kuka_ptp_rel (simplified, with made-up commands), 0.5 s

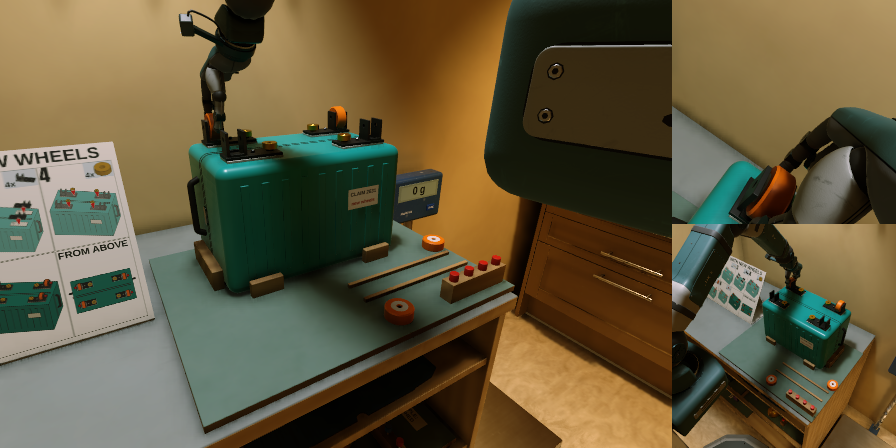R joints -2 53 83 7 14, 748 41 284, 3 15 -99, 98 -17 0, 29, tips 15 16 124, 15 75 126, 7 45 65. Torso joints 853. Base. Camera 57 334 399, 69 -60 -41, -65 -76 1

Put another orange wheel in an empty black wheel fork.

GRIP(42.0)
SET_thumb({thumb_x -0.1, thumb_y -10.2, thumb_z 0.2})
SET_index({index_x -0.2, index_y 13.7, index_z 0.3})
SET_middle({middle_x 0.0, middle_y -0.6, middle_z 5.8})
